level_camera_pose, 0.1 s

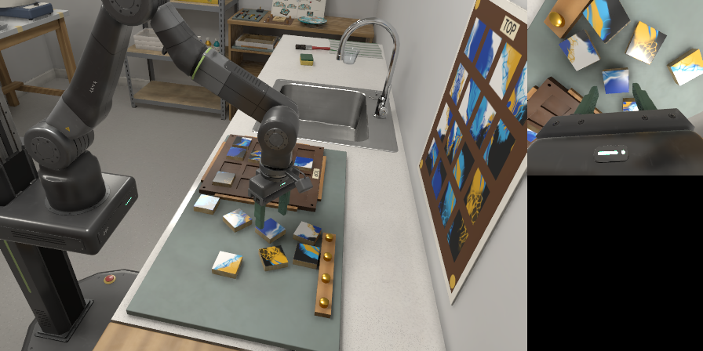R 45 575 650, -1 100 0, -73 0 -68, 63. Base. Camera 642, 3 58 82, 100 -5 0
R511644412499600500427500432063 B500500500

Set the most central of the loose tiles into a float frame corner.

R511644411499600501427500432063
